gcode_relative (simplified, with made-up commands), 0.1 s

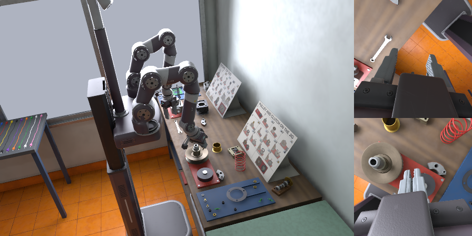R 349 -155 192, 41 24 -88, 62 -78 8, 6. L 236 189 219, 1 0 -100, -87 -50 -1, 57. Base. Camera 31 -1407 1188, 13 84 -53, 97 -22 -11

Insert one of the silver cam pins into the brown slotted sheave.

T1 G91 G1 X0.7 Y21.0 Z-4.8 A-3.7 B4.2 C2.3 S4.3
